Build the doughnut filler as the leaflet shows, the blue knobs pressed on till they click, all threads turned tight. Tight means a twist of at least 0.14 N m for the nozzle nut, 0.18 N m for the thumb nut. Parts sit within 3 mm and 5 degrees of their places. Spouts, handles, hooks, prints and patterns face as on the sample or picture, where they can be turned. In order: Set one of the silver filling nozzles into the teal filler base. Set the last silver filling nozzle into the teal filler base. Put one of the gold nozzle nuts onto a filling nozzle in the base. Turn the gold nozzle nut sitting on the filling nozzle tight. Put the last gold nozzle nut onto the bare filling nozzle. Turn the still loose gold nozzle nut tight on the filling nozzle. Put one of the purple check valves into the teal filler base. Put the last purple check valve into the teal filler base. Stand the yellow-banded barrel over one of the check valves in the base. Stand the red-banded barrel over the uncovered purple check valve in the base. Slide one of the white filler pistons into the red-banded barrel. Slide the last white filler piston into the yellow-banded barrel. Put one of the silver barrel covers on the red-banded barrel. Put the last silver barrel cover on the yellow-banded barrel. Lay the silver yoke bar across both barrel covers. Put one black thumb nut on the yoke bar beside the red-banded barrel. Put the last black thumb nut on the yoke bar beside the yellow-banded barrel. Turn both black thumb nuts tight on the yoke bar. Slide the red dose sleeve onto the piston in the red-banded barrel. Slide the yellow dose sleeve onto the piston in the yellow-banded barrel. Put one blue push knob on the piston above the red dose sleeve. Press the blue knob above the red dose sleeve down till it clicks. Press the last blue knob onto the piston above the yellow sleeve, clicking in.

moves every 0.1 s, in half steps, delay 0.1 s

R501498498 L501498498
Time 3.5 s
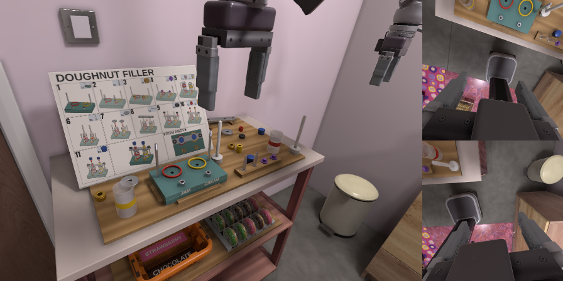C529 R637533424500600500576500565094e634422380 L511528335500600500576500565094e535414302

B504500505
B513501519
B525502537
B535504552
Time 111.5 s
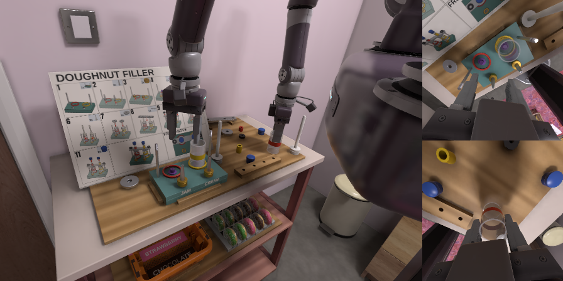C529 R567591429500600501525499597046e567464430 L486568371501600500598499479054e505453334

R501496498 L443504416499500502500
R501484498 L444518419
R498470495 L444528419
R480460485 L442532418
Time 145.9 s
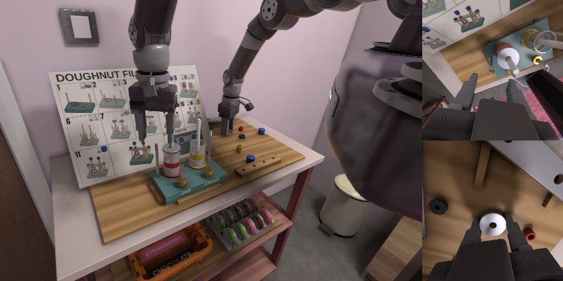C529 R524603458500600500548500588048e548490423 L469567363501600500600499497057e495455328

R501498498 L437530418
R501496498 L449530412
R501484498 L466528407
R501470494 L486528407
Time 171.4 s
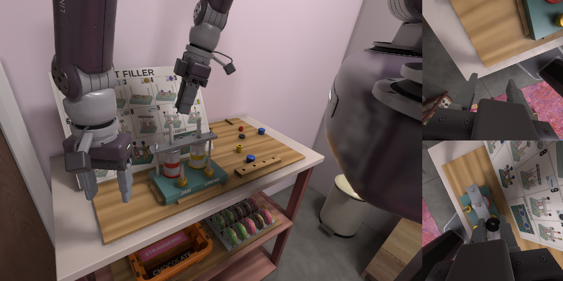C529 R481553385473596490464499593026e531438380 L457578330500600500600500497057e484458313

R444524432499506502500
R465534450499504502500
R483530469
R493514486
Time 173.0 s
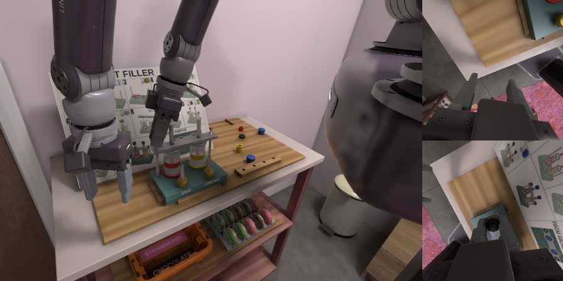C529 R469569370472596491468500595026e520453370 L457578330500600500600500497057e484458313

hold
R502502501
hold
hold
R502502501500502500510
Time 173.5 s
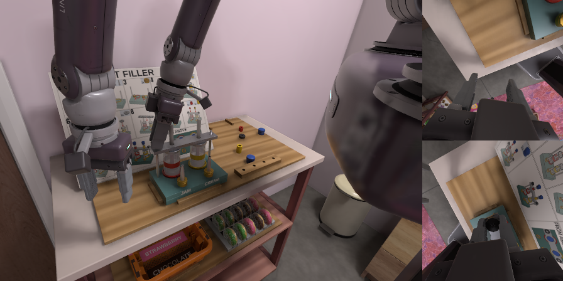C529 R469570370472596491468500595026e520455370 L457578330500600500600500497057e484458313

R502502501500502500506
hold
hold
R504488500
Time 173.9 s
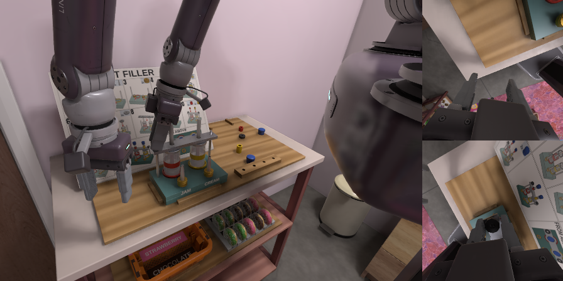C529 R469570370472596491469500595032e519455370 L457578330500600500600500497057e484458313

R504474500
R507456505
R514440513
R529436528502502496500
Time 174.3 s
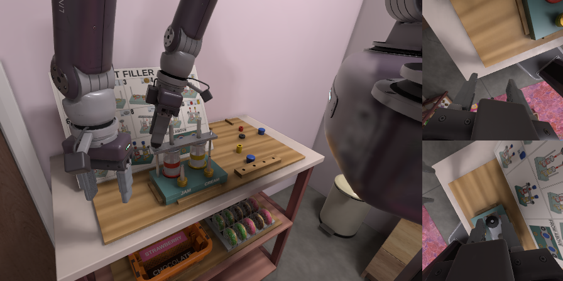C529 R470562371472595491469500595032e522448371 L457578330500600500600500497057e484458313

R547442547502504494500
R562458564501506492507
R570478574501506492500
R575496578501506492500
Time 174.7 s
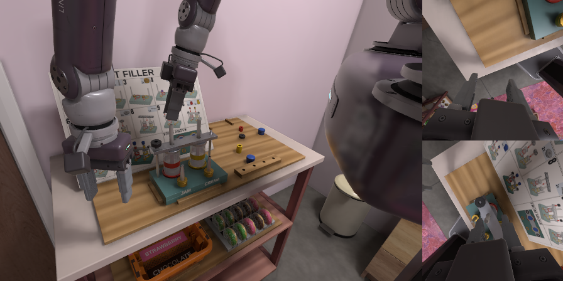C529 R481553383475597493472500596039e529438377 L457578330500600500600500497057e484458313

R577504579502506490500
R576516576502506490500
R571530572504506491500
R570544570504506491500
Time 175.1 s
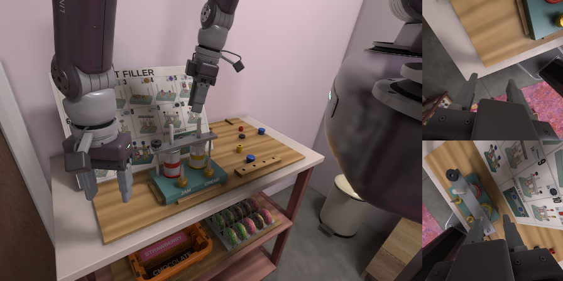C529 R495556400481598496476500597039e534438388 L457578330500600500600500497057e484458313

R568552569501506492500
R566556568501506492500
R567556566503506493500
R567556566503506493500
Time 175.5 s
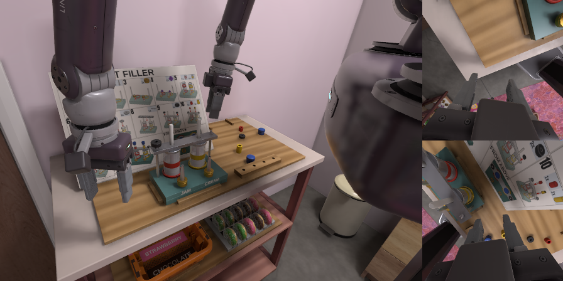C529 R506566413486599497480500598039e536444398 L457578330500600500600500497057e484458313

R565554565503506493500
R565554565503506493500
R565554565503506493500
R565556565501506492500
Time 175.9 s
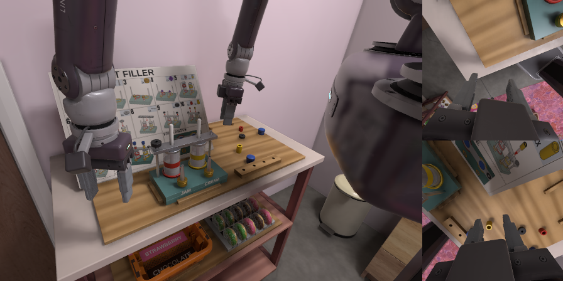C529 R519577428491600499484500599039e541454410 L457578330500600500600500497057e484458313

R565556565501506492500
R564554563503506493500
R562552562503506493500
R555546554503504493500
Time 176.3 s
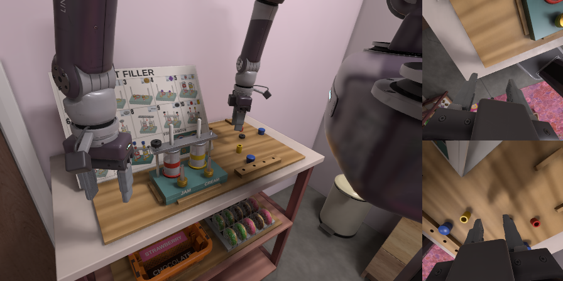C529 R533590443496600499488500599039e550468423 L457578330500600500600500497057e484458313

R544536543502504494500
R529522528
hold
R504502502503500499500
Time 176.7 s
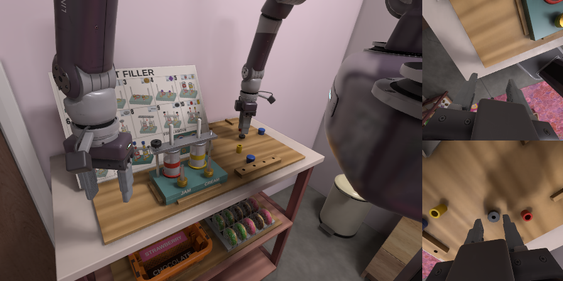C529 R540596450499600500490500600039e554474427 L457578330500600500600500497057e484458313

hold
R501498498501500498500
hold
hold
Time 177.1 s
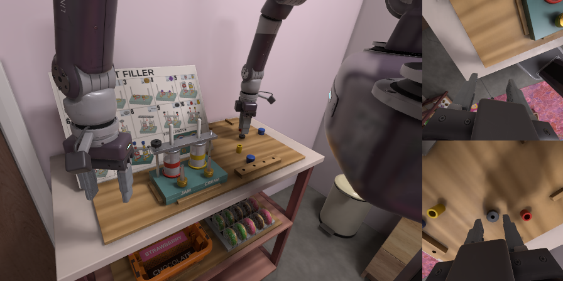C529 R540596450500600500490499600039e554474426 L457578330500600500600500497057e484458313

hold
hold
hold
R500498496
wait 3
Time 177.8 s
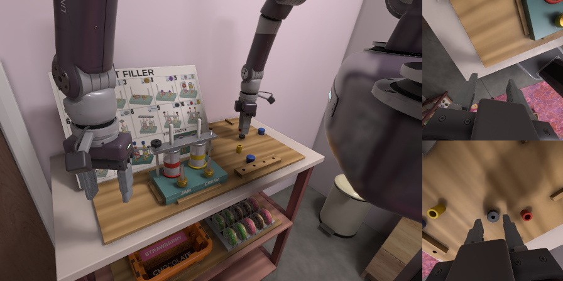C529 R540596450500600501490499600039e554474426 L457578330500600500600500497057e484458313

R501512498 L508490517500486500478
R500526500 L515482537500472500500
R500532500 L518476545500466500500
R500530500 L519476547500464500500
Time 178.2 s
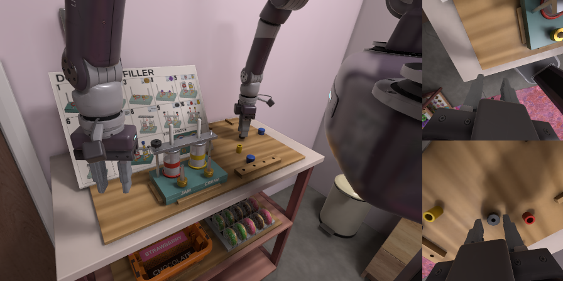C529 R539600450500600500490500600039e553477426 L459576335500600500600500510035e486457315

R501520498 L519476547500464500500
R501508498500500500461 L517476547502464501500
L518476545503464499500
L518476545501464498500
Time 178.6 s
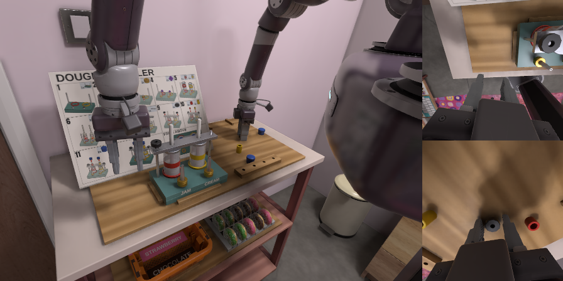C529 R539604450500600500490500600027e553482427 L463571347499600500592501539035e491454322

L518476545501466498500
L518478545500464500500
L518482545500464500500
R502496496 L519484546503464499500
